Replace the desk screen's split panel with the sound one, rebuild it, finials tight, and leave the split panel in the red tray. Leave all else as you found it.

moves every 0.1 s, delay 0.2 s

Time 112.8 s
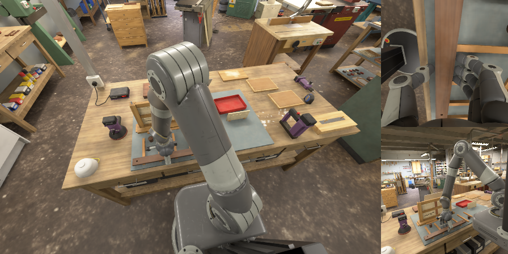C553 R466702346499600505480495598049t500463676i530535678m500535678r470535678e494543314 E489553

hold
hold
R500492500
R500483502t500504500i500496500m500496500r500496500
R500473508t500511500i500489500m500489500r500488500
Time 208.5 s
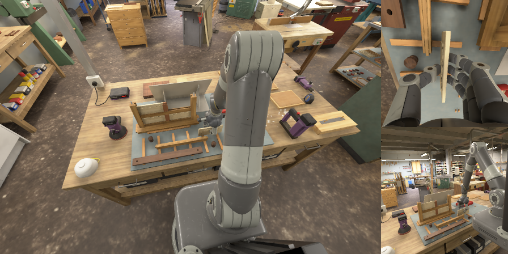C553 R534691389497599511480489597008t500482676i530513679m500513678r470513678e533541326 E489553

R499476500
R497465500500500499500
R490457503500500498500
R482454506500500497500
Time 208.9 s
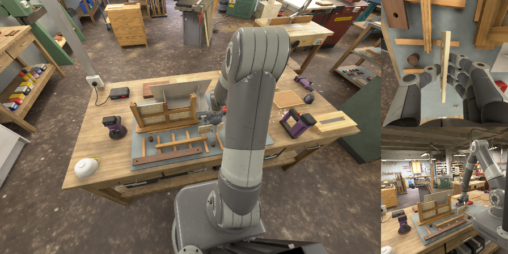C553 R534683389498599511480488597008t500482676i530513679m500513678r470513678e533538321 E489553

R478454508500500496500
R475454509501499495500
R475453509501500495500
R475453509501500496500
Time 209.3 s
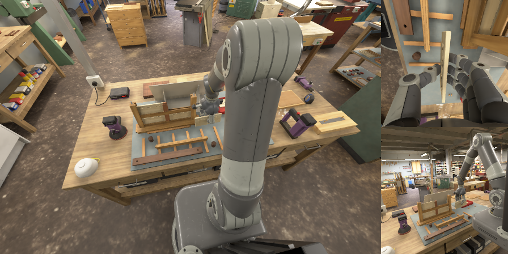C553 R526663391502599512479489597008t500482676i530513679m500513678r470513678e528531309 E489553

R475454509500500496500
R475455509500500496500
R469460511501500495500
R463467513501500495500
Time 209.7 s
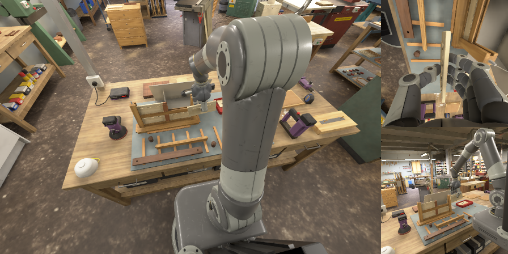C553 R514640396510599514478489597008t500482676i530513679m500513678r470513678e524528300 E489553

R456480516501500495500
R452491518501500496500
R453498522501500496500
R457500527501500497500
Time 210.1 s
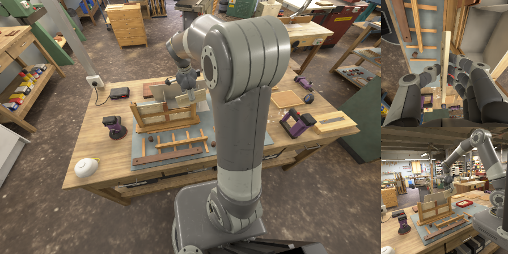C553 R498631401516598515477489597008t500482676i530513679m500513678r470513678e519529302 E489553

R466501530
R476502529500499500500
R488507519
R495511509
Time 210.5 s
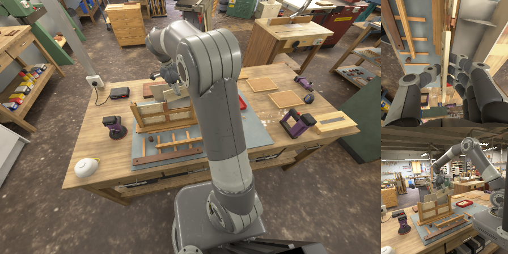C553 R482631413520597515477489597008t500482676i530513679m500513678r470513678e509537314 E489553

R499507503
hold
hold
hold
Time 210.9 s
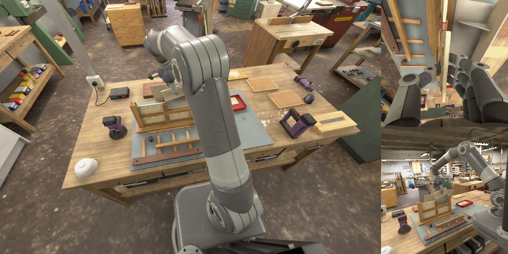C553 R479634417519597516476489597008t500482676i530513679m500513678r470513678e505542320 E489553

R501502500
R501504500500501500500
R501506500
R500507500
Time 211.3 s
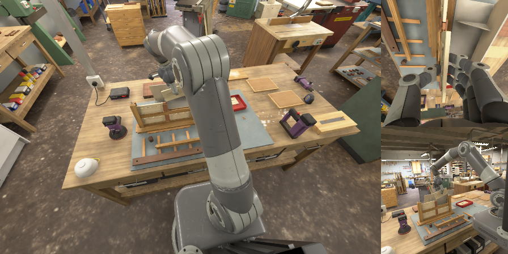C553 R479635417519597516477489597008t500482676i530513679m500513678r470513678e505542320 E489553

R500508500
R500509500500500501500
R502508500500500503500
R503506501499500505500
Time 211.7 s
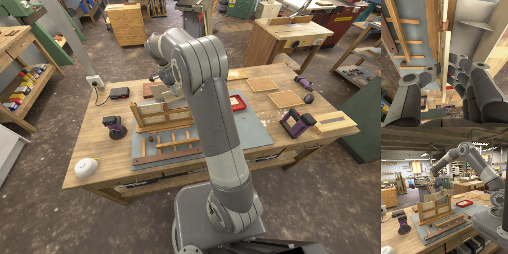C553 R479638417519597515477489597008t500482676i530513679m500513678r470513678e505542321 E489553

R504504501499500506500
R504504501499500505500
R501503500
R500501499
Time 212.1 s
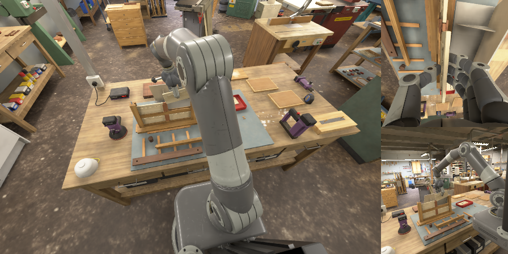C553 R480641418512598514478489597008t500482676i530513679m500513678r470513678e508542321 E489553

hold
hold
R502502500499500503500
R503506501499500506500
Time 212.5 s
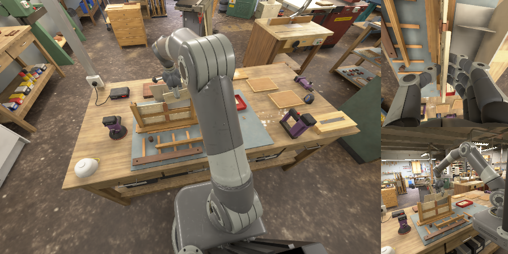C553 R480642418511598514478489597008t500482676i530513679m500513678r470513678e509542322 E489553

R505509502498500507500
R506510501498500508500
R504511501499500507500
R503512500499500505500
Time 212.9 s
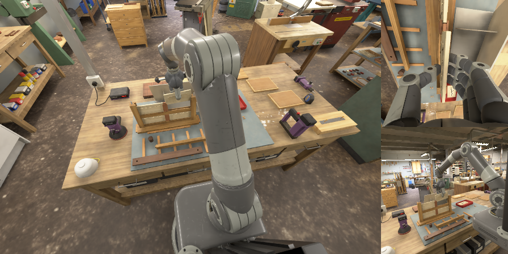C553 R482645418501599511479489597008t500482676i530513679m500513678r470513678e513542323 E489553

R501518500
R500525500
R500525500
R500519500
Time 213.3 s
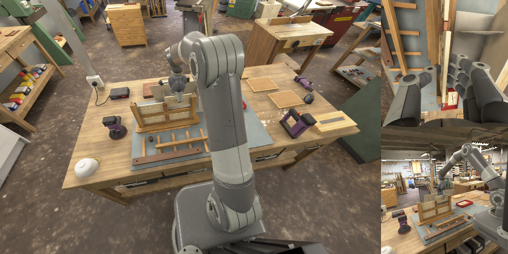C553 R482652418497599510480489597008t500482676i530513679m500513678r470513678e514543325 E489553

R501513500
R501509500
R500505499
hold
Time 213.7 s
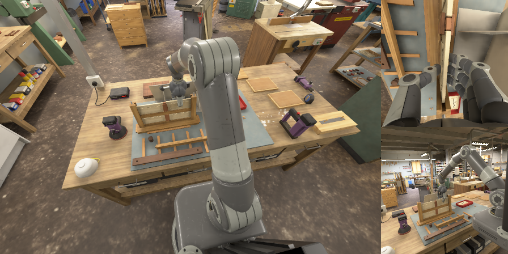C553 R482660418497599510480489597008t500482676i530513679m500513678r470513678e513545328 E489553

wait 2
R500501500t500515494i500491497m500493497r500492497
Rt500505498i500497499m500498499r500497499
Rt500499500i500501500m500501500r500501500
Rt500498500i500502500m500502500r500502500
Rt500497500i500503500m500503500r500503500
Rt500496500i500504500m500504500r500504500
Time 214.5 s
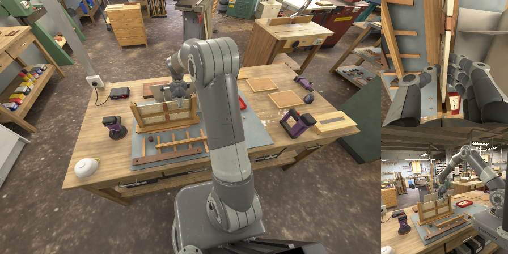C553 R482661418497599511480489597011t500480676i530515679m500515678r470514678e513545329 E489553

Rt500489500i500512500m500510500r500511500
Rt500493500i500510499
hold
hold
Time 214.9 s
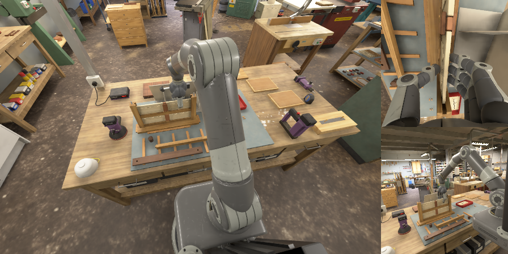C553 R482661418497599510480489597023t500474676i530522679m500521678r470521678e513546329 E489553

R500499500
R500493500
R500484500
R500474499
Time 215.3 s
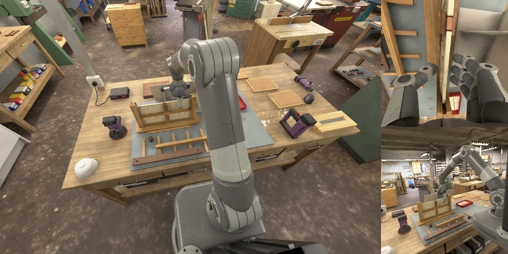C553 R482661418497599510480489597031t500471676i530526678m500526678r470526678e513546329 E489553

R501468496t500498500i500502500m500503500r500502500
R502472484
R503482471
R503498460
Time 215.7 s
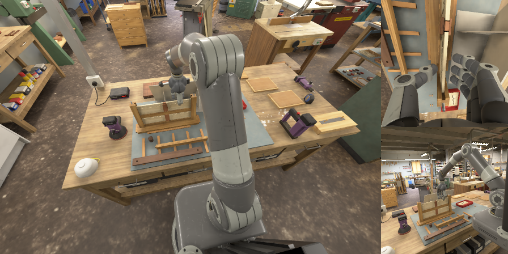C553 R483649417497599511480489597032t500471676i530527678m500527678r470527679e515540322 E489553

R503512456499500499500
R504527459
R503537464
R503542467
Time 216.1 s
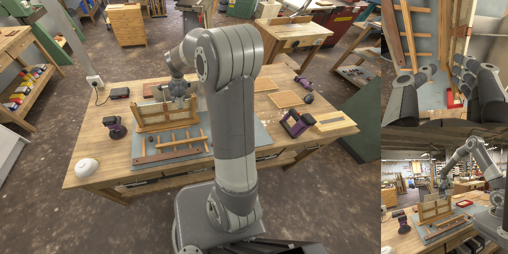C553 R484650400497599511480489597035t500470676i530528678m500528678r470528679e517533311 E489553

R503542467499500500500
R503541466
R503541466499500500500
R504539468
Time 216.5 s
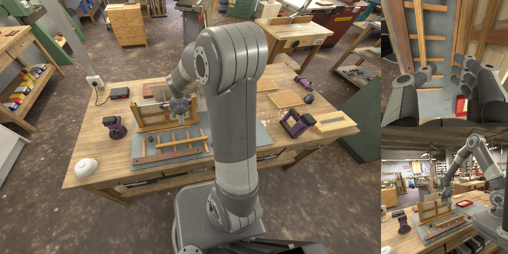C553 R485666386498599510480490597035t500470676i530528678m500529678r470528679e517533311 E489553

R503535472
R502525479
R501516486
R501507494
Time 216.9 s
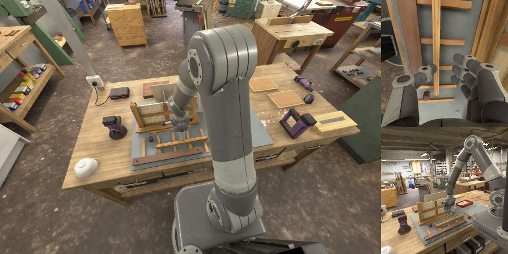C553 R487683373498600509480491597035t500470676i530528678m500529678r470528679e513535313 E489553

hold
hold
hold
hold
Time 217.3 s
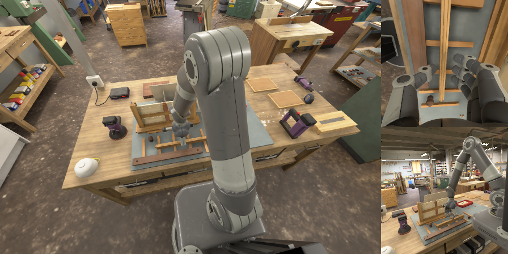C553 R487688369498600509480491597035t500470676i530528678m500529678r470528679e512536314 E489553

R500507500
R501514500
R501521500
R500523500
R500520499
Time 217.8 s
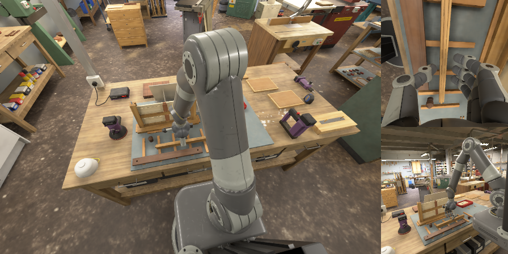C553 R487692369498600509480491597035t500470676i530528678m500529678r470528679e510539318 E489553

R500514500
R500506500500500500500
hold
hold
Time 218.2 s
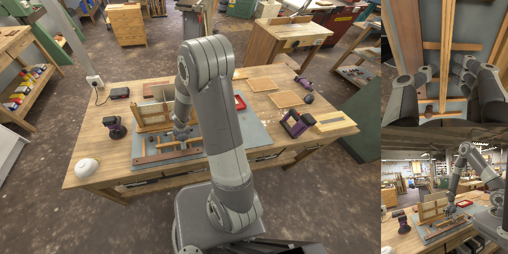C553 R487700369498600509480491598035t500470676i530528678m500529678r470528679e508543323 E489553

Rt500505500i500496500m500496500r500495500
Rt500506500i500495500m500495500r500494500
Rm500495500r500494500
Rt500506500i500495500m500495500r500494500
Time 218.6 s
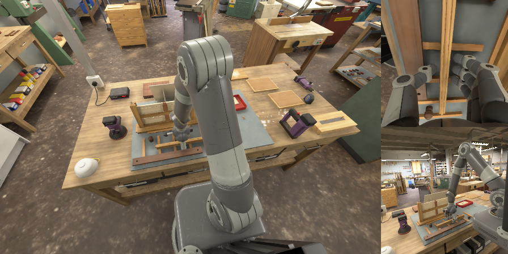C553 R487700369498600509480491597032t500471676i530527678m500527678r470526679e508543322 E489553

Rt500506500i500495500m500495500r500494500
Rt500506500i500495500m500495500r500494500
Rt500503500i500495500m500495500r500494500
Rt500500499i500495500m500495500r500499499
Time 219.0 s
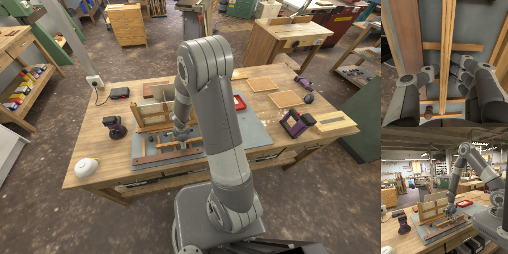C553 R487700369498600509480491597021t500477676i530522678m500522678r470520679e508543322 E489553

Rt500502499i500499500m500499500r500497499
R500501500t500512495i500497498m500496498r500494497
Rt500521492i500493497m500493497r500490497
Rt500526488i500489495m500489495r500486495
Rt500525489i500488496
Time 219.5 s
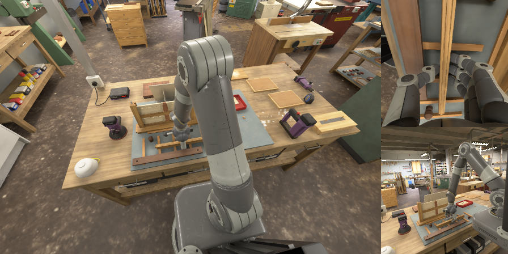C553 R487700369498600509480491597017t500478676i530518678m500518678r470517678e508543323 E489553

Rm500488496
Rt500523490
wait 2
R501494500
R500485500
R499473502
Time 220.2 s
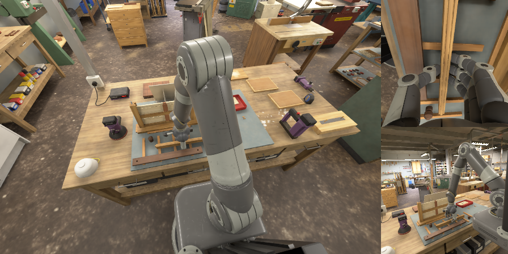C553 R487700369498600509480491597014t500480675i530518678m500518678r470517678e508542322 E489553

R497462505
R492454511500500499500
R488451516
R486450519500500499500
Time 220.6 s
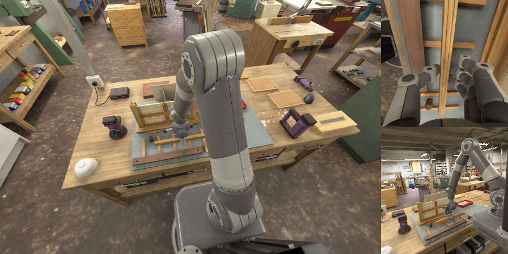C553 R487689370498600509480491597014t500480675i530518678m500518678r470517678e512537315 E489553

R486450520500500499500
R486450520500500498500
R486450520
R486450520
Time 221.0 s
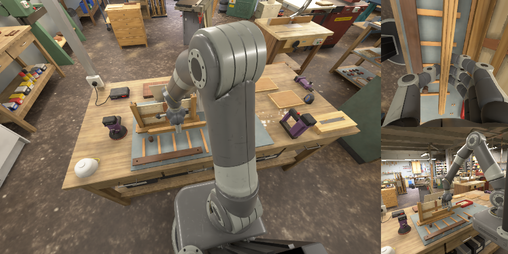C553 R481667378499600509479491597014t500480675i530518678m500518678r470517678e515532306 E489553

R486452520500500499500
R483457524
R480465529500500499500
R476480537
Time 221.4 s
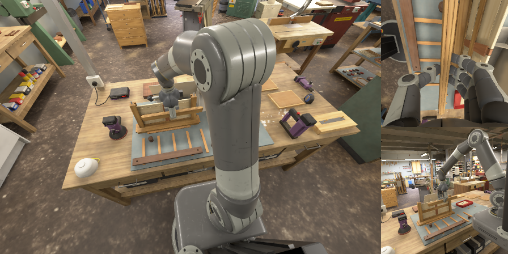C553 R475645386501600509479491597014t500480675i530518678m500518678r470517678e515530303 E489553

R474493543500500499500
R478501543
R484503538
R492506524
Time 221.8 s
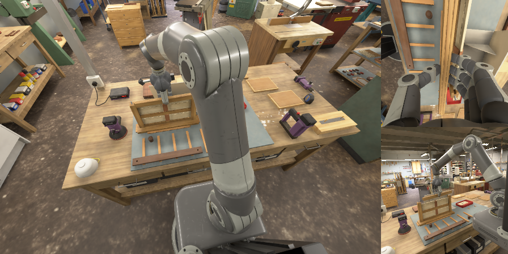C553 R464635404503600509479492597014t500480675i530518678m500518678r470517678e507539317 E489553

R497510512
R499507504
hold
hold
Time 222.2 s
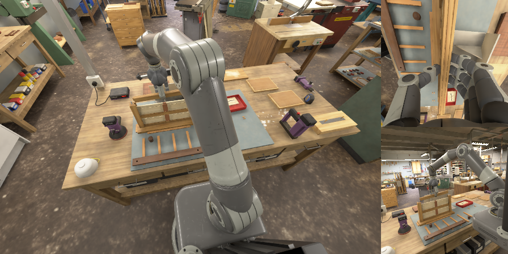C553 R460639413503600509479492598014t500481675i530518678m500518678r470517678e504545323 E489553

hold
hold
R500502499
R500504499501499499500
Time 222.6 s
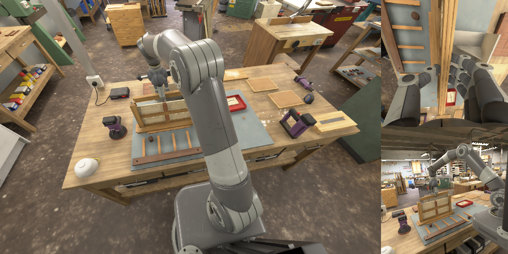C553 R460639413503600509479492597014t500481675i530518678m500518678r470517678e504545323 E489553

R500506499
R500508499
R500509500
R499508500
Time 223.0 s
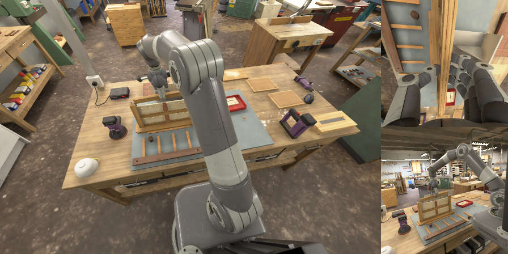C553 R460641413503599510478491597014t500481675i530518678m500518678r470517678e503545323 E489553

R498505499500500501500
R498504499
R499504500499500502500
R500505500499500503500
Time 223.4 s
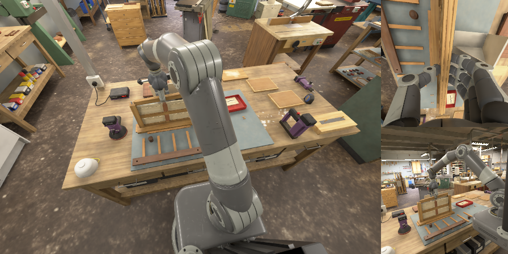C553 R460644413503599510478491597014t500480675i530518678m500518678r470517678e503545324 E489553

R500506500499500503500
R500505499i500488495m500487495
R500504500
R500501500
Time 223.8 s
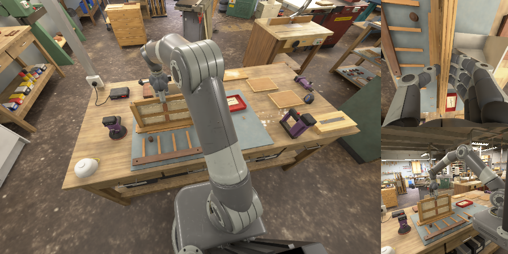C553 R459646413499600509478491597014t500480675i530518678m500518678r470517678e504546325 E489553

hold
hold
R500503500
R500507500
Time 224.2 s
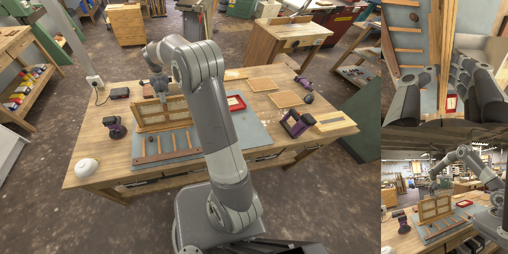C553 R460647413499600509479491597014t500480675i530518677m500518678r470517678e504546325 E489553

R500508499
R500507499
R500504500
hold
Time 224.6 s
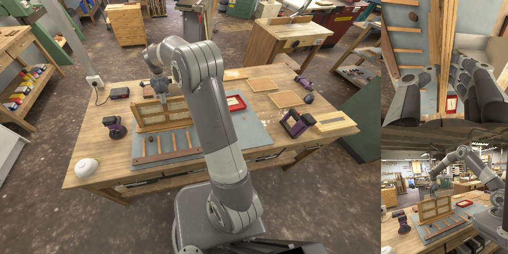C553 R460650413499600508479491597014t500480675i530518677m500518678r470517678e504546326 E489553

hold
Rt500517493i500491497m500490496r500490496
Rt500506498i500497499m500497499r500496499
Rt500499500i500501500m500501500r500501500
Rt500498500i500502500m500502500r500502500
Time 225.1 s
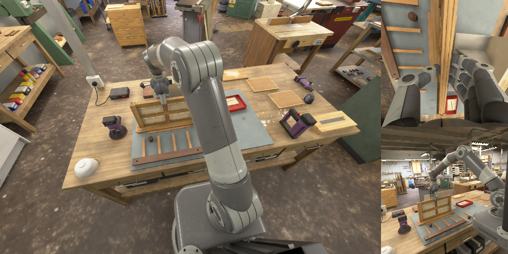C553 R460651413499600509479491597014t500480675i530518677m500518678r470517678e504547326 E489553

R501501500t500497500i500503500m500503500r500503500
Rt500496500i500504500m500504500r500504500
Rt500491500i500509500m500509500r500510500
Ri500507500
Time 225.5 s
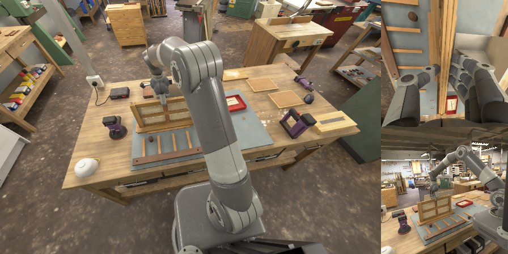C553 R460651413499600509479491597020t500477676i530521678m500521678r470520679e504547326 E489553

Rm500505500r500506499
Rm500502500
R500498500t500499500
R500492500
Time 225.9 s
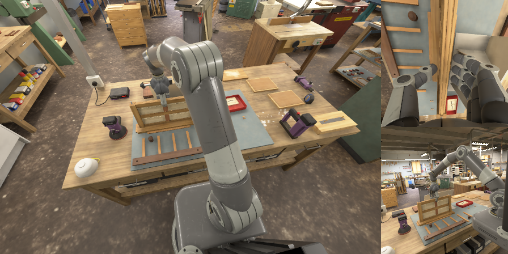C553 R460651413499600509479491597035t500470676i530528678m500528678r470528679e504547326 E489553

R500485498
R501477493
R501474485t500496500i500504500m500505500r500504500
R503480471t500489500i500512500m500512500r500511500
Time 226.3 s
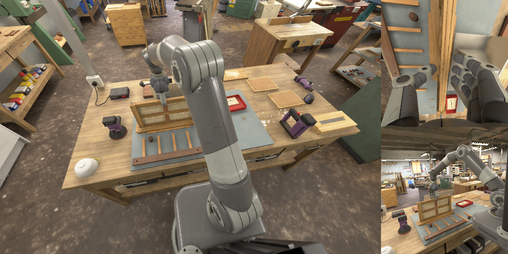C553 R460648413499600509479491597036t500469676i530528678m500528678r470529678e505546325 E489553

R504492458499500500500t500489500m500511500
R505509454r500508500
R504525456
R503535459
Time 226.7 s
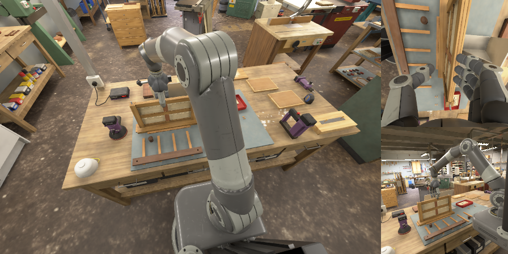C553 R461640399499600509479491597054t500460676i530538678m500538678r470538678e509535312 E489553

R504539461498501500500
R504540462
R504539462
R503539462
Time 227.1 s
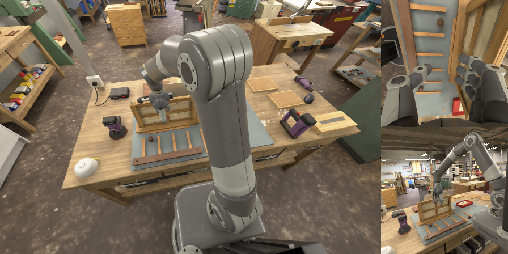C553 R463654383499600508479492598058t500458676i530540678m500540678r470540678e510533307 E489553

R503539462499500500500
R504539463
R504539463499500500500
R504537464
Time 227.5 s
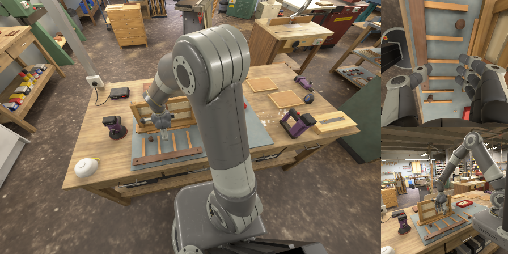C553 R464671366499600507479493598059t500458676i530540678m500540678r470540678e508533306 E489553

R503534468
R502525476
R502516485499500500500
R501507493
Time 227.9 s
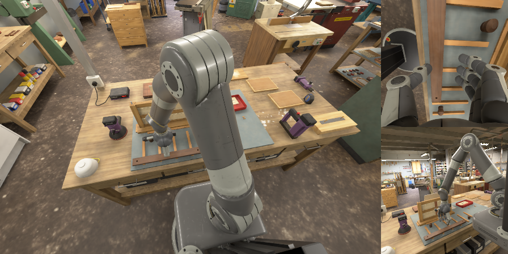C553 R466689349499600506479494598059t500458676i530540678m500540678r470540678e501536307 E489553

hold
hold
hold
hold
hold
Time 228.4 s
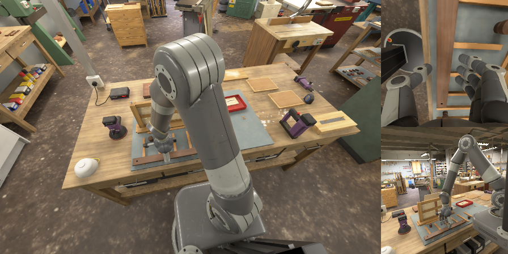C553 R466692346499600505480495598059t500458676i530540678m500540678r470540678e500537308 E489553

hold
R500500501
hold
R500500500
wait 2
R500505500
R500511500
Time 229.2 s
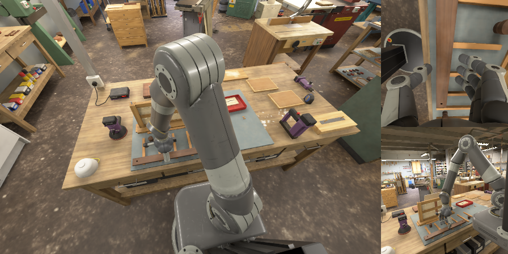C553 R466692346499600505480495598059t500458676i530540678m500540678r470540678e500537308 E489553

R500517501
R500520500
R501517500
R501511500
